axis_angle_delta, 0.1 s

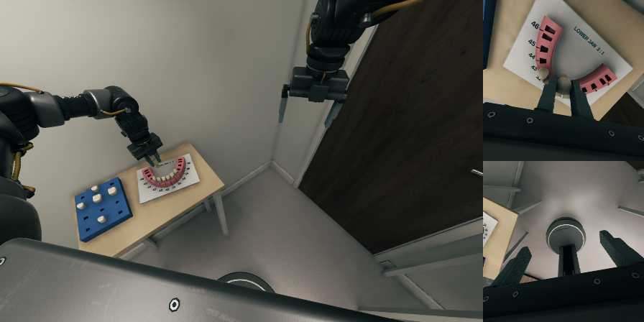R 521 -84 422, 0 0 -100, 0 -100 0, 110. L 523 467 125, -1 0 -100, 87 -50 -1, 22. Base. Camera 126 14 699, 63 11 -77, 18 -98 0

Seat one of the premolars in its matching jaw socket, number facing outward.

right position: 0.0 0.0 0.0
left position: 1.4 -3.2 0.1; rotation: 0.00 0.00 -1.00 25.5; gripper: 1.9
base: 0.0 0.0 0.0
